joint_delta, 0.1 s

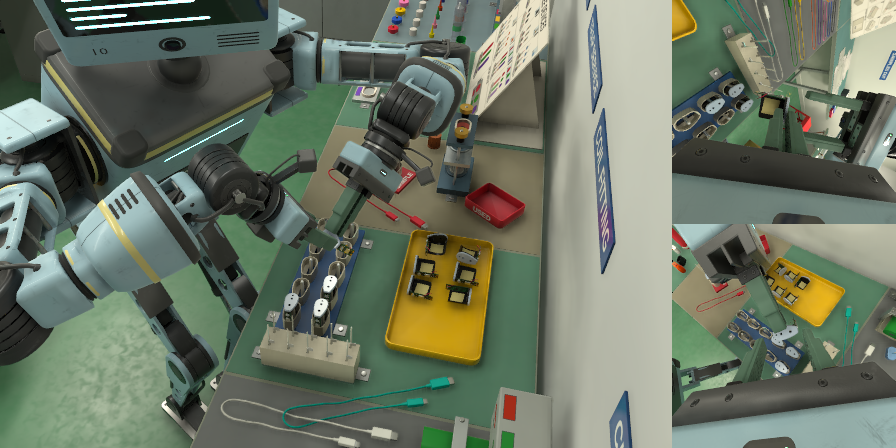R joints 129 38 -74 113 103 -66 1, 473 -22 1038, 14 63 -76, 97 -22 -1, 52. L joints 122 41 -73 112 -69 57 -118, 476 17 1022, 3 -77 -63, -13 -63 76, 6. Torso joints 330. Base. Camera 1003 -528 1720, -51 53 -67, 72 69 0

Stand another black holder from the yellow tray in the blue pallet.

R501500500501500500501500 L500500500501500500501494 B482528522
